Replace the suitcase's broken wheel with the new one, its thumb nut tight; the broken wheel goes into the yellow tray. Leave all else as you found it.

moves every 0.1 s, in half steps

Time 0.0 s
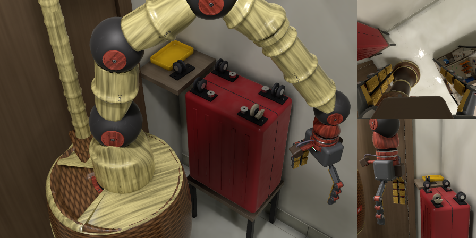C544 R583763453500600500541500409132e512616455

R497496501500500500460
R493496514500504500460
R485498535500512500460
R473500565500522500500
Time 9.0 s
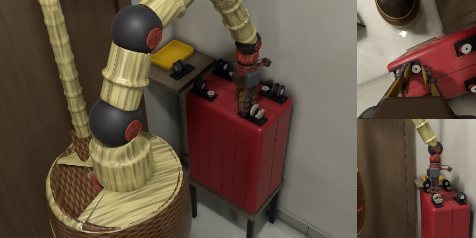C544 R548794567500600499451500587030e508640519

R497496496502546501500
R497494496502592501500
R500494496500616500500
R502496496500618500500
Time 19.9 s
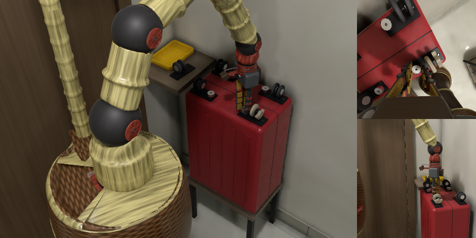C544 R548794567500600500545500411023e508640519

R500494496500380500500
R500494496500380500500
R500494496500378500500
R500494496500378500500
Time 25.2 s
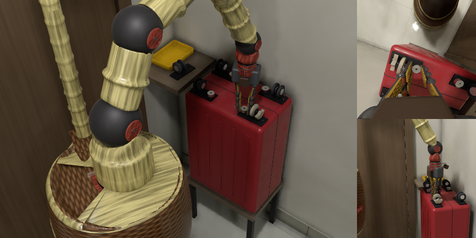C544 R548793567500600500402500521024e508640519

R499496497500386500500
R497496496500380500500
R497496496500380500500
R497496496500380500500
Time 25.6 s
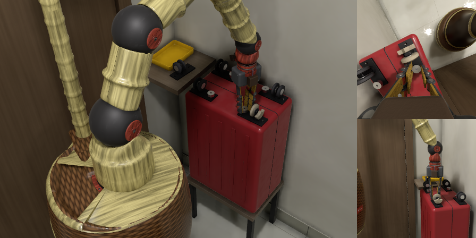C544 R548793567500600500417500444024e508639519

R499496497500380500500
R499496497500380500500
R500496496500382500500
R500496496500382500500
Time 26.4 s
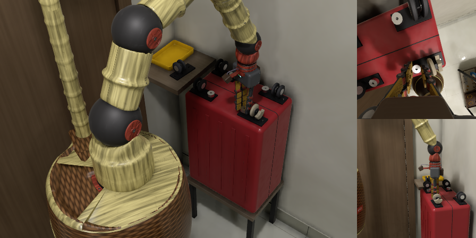C544 R548793567500600500563500422024e508639519

R499496497500380500500
R499496497500380500500
R499496497500380500500
R499496497500380500500
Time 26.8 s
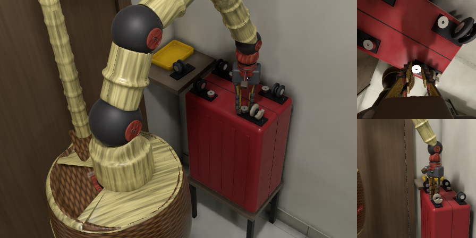C544 R548793567500600500600500495024e508639519

R499496497500380500500
R499496497500380500500
R499496497500380500500
R499496497501382498500
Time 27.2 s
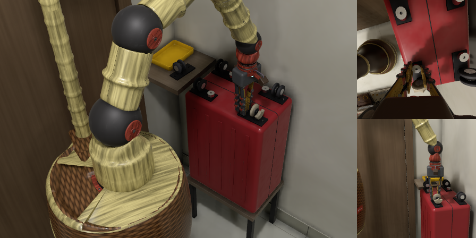C544 R548793567500600500571500570024e508640519

R499496497501382498500
R499496497500380500500
R499496497500380500500
R499496497500384500510
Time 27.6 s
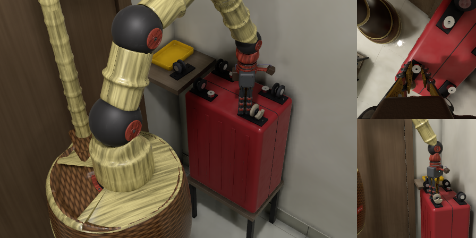C544 R548793567500600500497500600024e508640519

R498496499500408500507
R496496498500438500500
R496496498502470501500
hold
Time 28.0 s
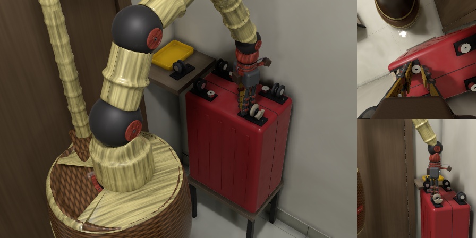C544 R548793567500600500451500587028e508639519

hold
R501496498500500500500
hold
hold
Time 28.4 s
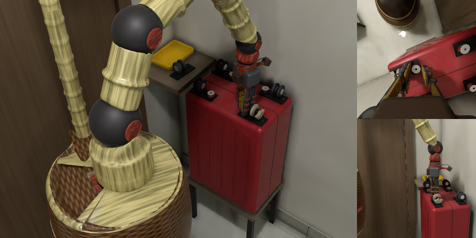C544 R548793567499600500450500587031e508639519

hold
R497496496500546500500
R499496497500590500500
R499496497500616500500
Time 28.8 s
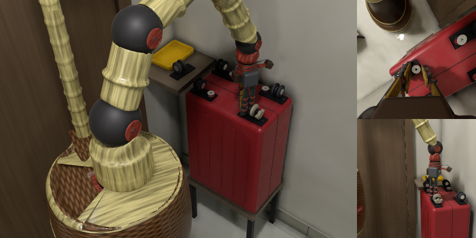C544 R548793567499600500478500597031e508639519

R502496496500618500500
R500498496500618500500
R500496496500616500500
R499496497500616500500
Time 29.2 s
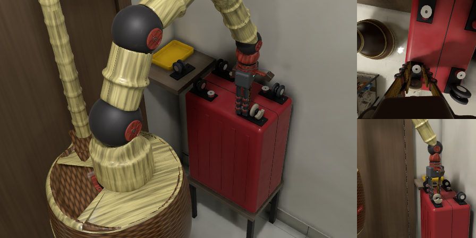C544 R548793566500600500555500583031e508639519

R501496498500618500500
R499498497500618500500
R499498497500618500500
R499496497500618500500
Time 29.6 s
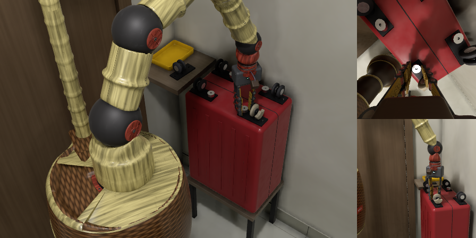C544 R548793566500600500599500517031e508639519

R499496497500618500500
R498496499500616500500
R498496499500616500500
R499496497500618500500
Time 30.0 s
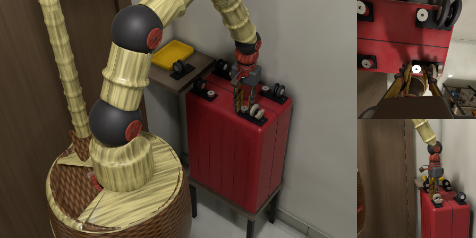C544 R548793567500600500580500440031e508639519

R498496495502618501500
R498496495502618501500
R499496497500618500500
R499496497499618502500
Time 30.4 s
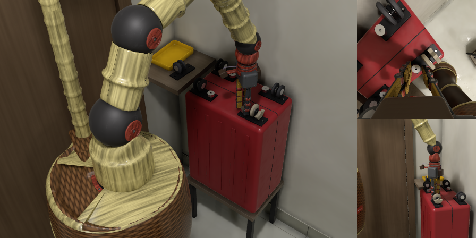C544 R548793566500600500511500401031e508639519

R498496499500618500500
R499496497500618500500
R498496499500616500500
R498496499500616500500
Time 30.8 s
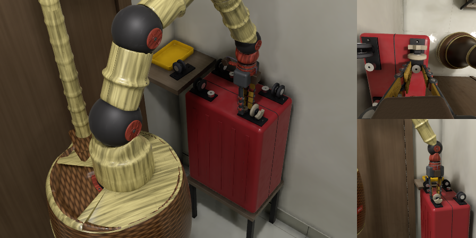C544 R548793566500600499443500418031e508639519

R496496498500618500500
R496496498500618500500
R496498498500612500469
R499498497500588500500
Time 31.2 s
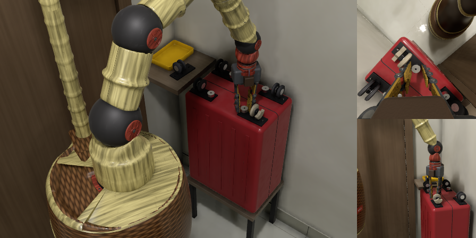C544 R548793567500600499401500485031e508639519

R499496497501560498500
R501496498501532498500
R499496497500504500500
R500496496500456500500
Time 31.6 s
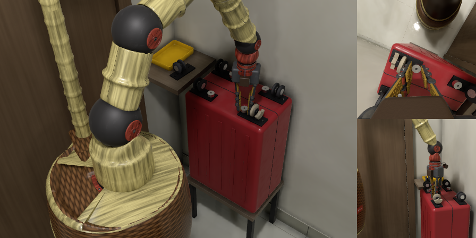C544 R548793567500600500402500521024e508639519

R498496495500412500500
R498496495500388500500
R498496495500382500500
R498496495500380500500
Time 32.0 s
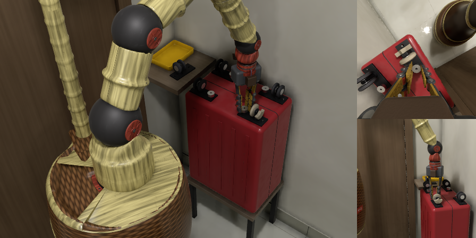C544 R548793567500600500410500456024e508639519

R500496496500380500500
R500496496500380500500
R500496496500380500500
R500496496500380500500
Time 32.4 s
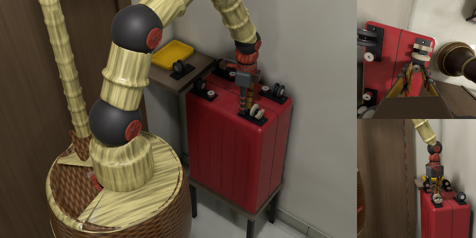C544 R548793567500600500462500408023e508639519

R500496496500382500500
R500496496500382500500
R502496496500380500500
R501496498500380500500
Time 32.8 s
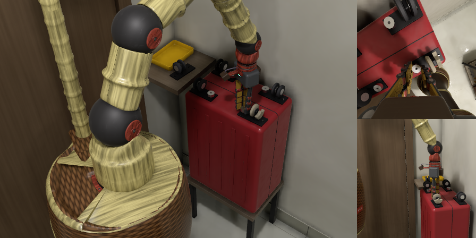C544 R548793566500600500550500413023e508639519

R501496498500380500500
R501496498500380500500
R501496498501382498500
R499496497501382498500
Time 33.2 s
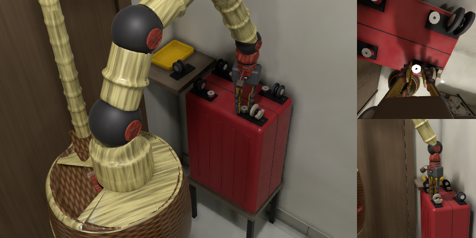C544 R548793566500600500598500478023e508639519

R499496497500382500500
R498496499500382500500
R498496499500384500500
R498494499500382500500
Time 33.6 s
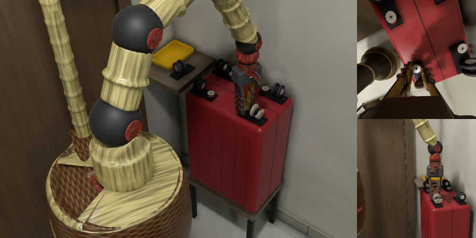C544 R548793566500600500583500556023e508639519

R498494499500382500500
R496492498500382500500
R496492498502384501500
R496490498500382500500
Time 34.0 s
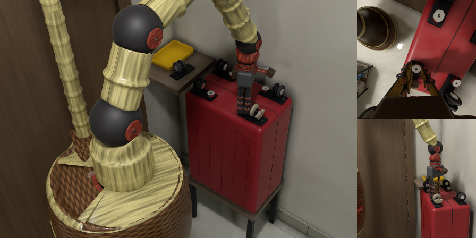C544 R549793567500600500526500597023e508639519

R497490496500386500500
R497492496500410500500
R497494496502440501500
R497494496502470501500
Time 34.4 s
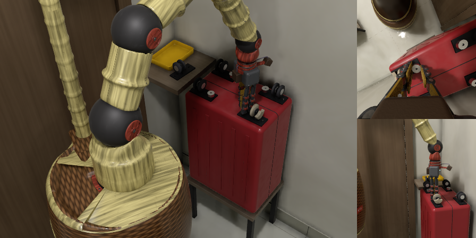C544 R548792567500600500455500589023e507638519

hold
hold
hold
R496484498500504500500
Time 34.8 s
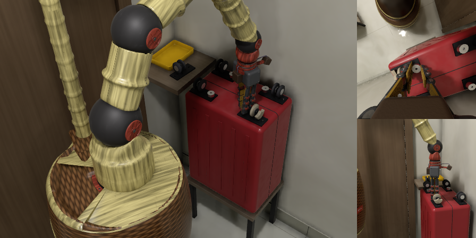C544 R548792567500600500450500587023e507638519

R493474501500512500500
R484478510500538500500
R475492519500564500500
R466504526499588502500
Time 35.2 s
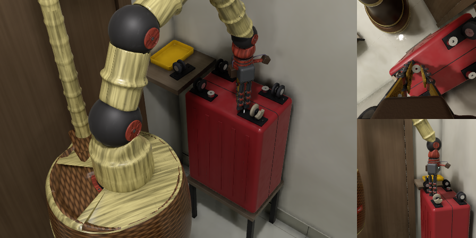C544 R545789569500600500479500598023e505636519

R461504530499600502500
R460502532500604500500
R461502530500600500500
R466504524502584501500
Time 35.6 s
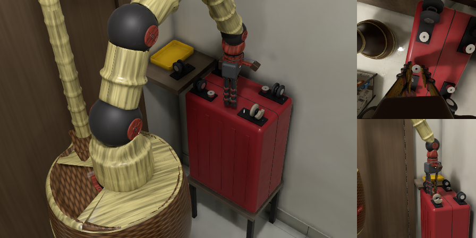C544 R537791576500600499547501588023e501638523

R474508517502562501500
R488516507502534501500
R496522500500514500500
R499520497
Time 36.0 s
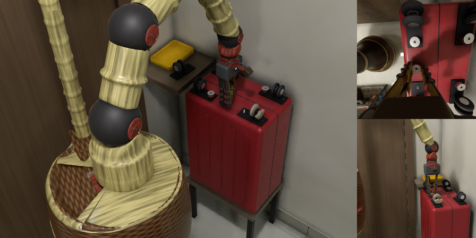C544 R535795578500600500565500576023e500640526

R499510497500500500515
hold
hold
hold
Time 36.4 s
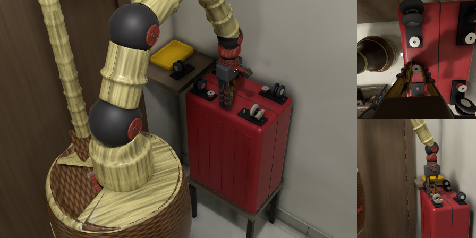C544 R535796578500600500565500576023e501641526

hold
hold
hold
hold
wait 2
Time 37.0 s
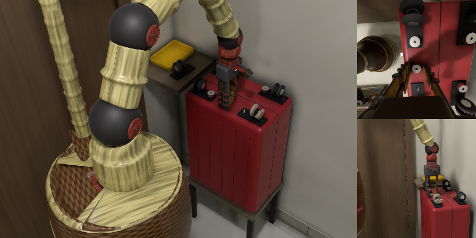C544 R535796578499600500565501576039e501641526

R499478497501502498500
R502458496501506498509
R509444491500522500500
R518444482499544502500
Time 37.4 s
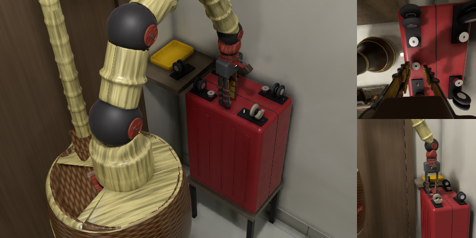C544 R535790577500600500569500572038e499637524

R528440474500568500500
R539436470500586500500
R545450462500594500500
R549472457500594500500
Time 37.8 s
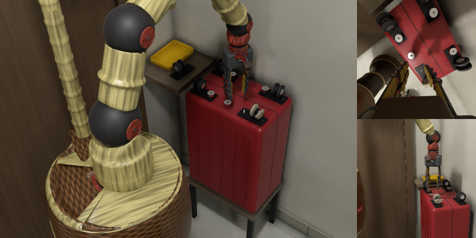C544 R541779573500600500594500533047e501630516

R552490452500596500500
R556498452500596500500
R551502453499590502500
R544502459500576500500
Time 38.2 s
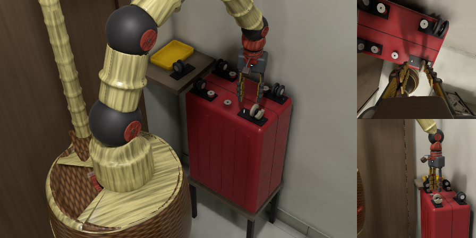C544 R553778563500600501592501461047e506630512

R532498471498556499500
R520496481498536499500
R509496491
hold
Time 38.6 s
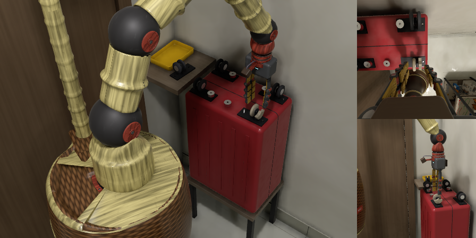C544 R558778559500600500577500437047e509630510

R500496496501500498500
hold
hold
hold
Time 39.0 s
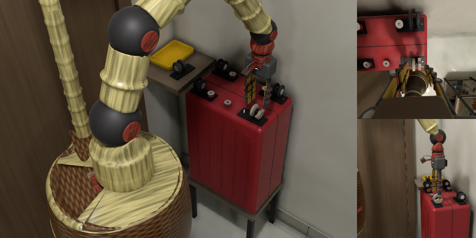C544 R558778558500600500577500436048e509630510

R498514499
R497532496
R495550496
R498552495
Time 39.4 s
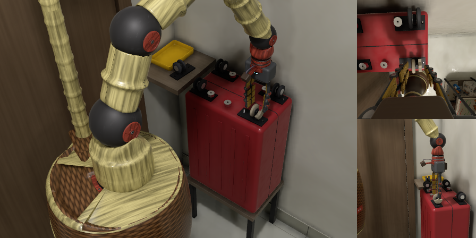C544 R558783558500600500577500436047e511634512

R499542497
R499526497
R499510497
R497502496
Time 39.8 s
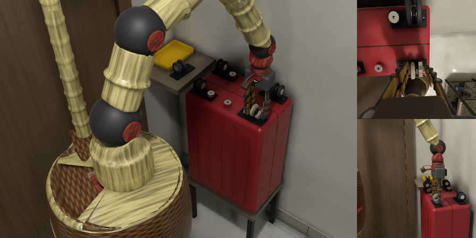C544 R558791558500600500577500436048e513638514

hold
R499498497500500500460
R499498497500500500460
R499496497500500500460
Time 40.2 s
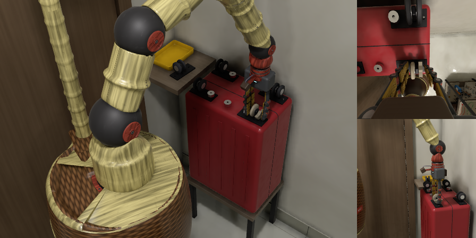C544 R558792558500600500577500436047e513638514

hold
R499496497500500500460
R499496497500500500461
hold
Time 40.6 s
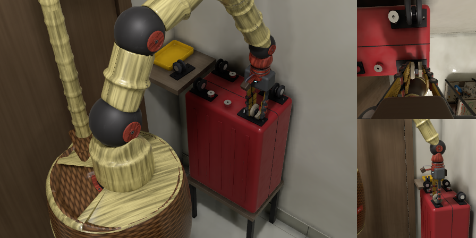C544 R558792558500600500577500436032e513638514

hold
hold
hold
hold
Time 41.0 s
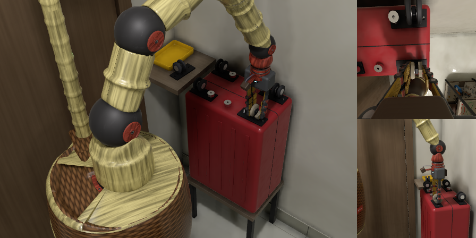C544 R558792558500600500577500436031e513638514

hold
R499476497
R499454497
R498422499
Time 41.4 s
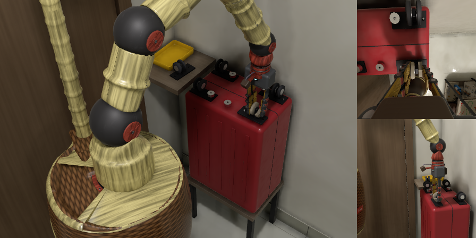C544 R558788558500600500577500436031e512636513

R496406503500498500500
R484410519500490500500
R470434539499480502500
R450464567499470502500
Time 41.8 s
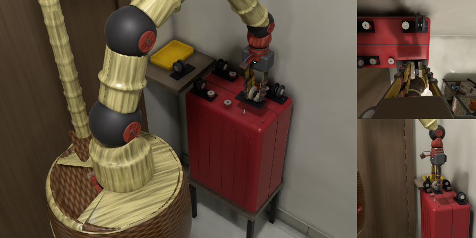C544 R555772562500600500581500442031e505627509

R438484588500460500500
R428496594500456500500
R428496596502454501500
R428496594504454502500
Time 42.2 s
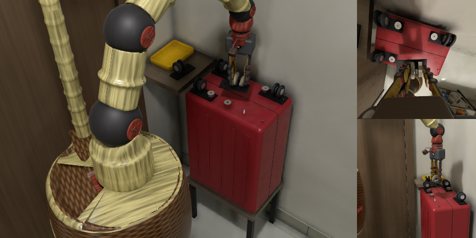C544 R542771581500600499594499467031e498629519

R428496594504454502500
R428496594502454501500
R428496596502454501500
R428496596502454501500
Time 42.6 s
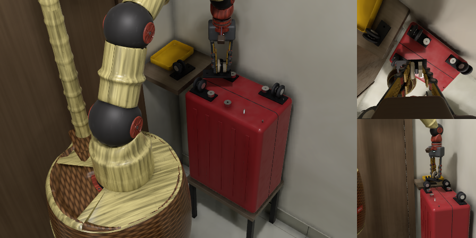C544 R528770600500600499600500499031e491633529

R428498594502456501500
R430494595502456501500
R428496594502456501500
R428496594502454501500
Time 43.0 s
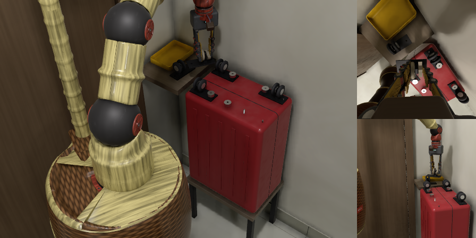C544 R514770620500600499595500530031e484640539

R428496594502454501500
R430496595502454501500
R428496594502456501500
R429498593502456501500
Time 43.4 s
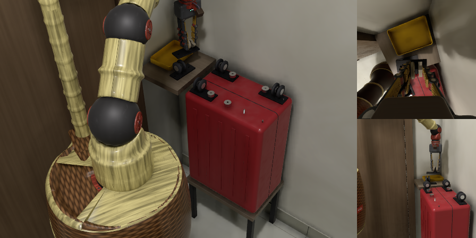C544 R499771640500600499581501559031e477651550

R431502589504458500500
R444522571504464500500
R462544548502474501500
R481550522502486501500
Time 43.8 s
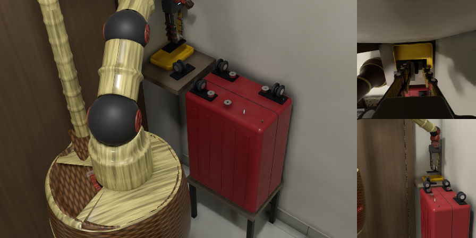C544 R488775655500600499564501577031e471666559

R495542506
R499520497
hold
hold
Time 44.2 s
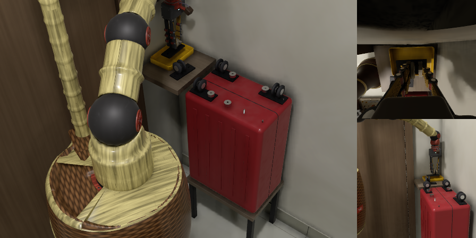C544 R487782657500600500562500578031e471670560

hold
hold
R506516492
R510534489500502500500
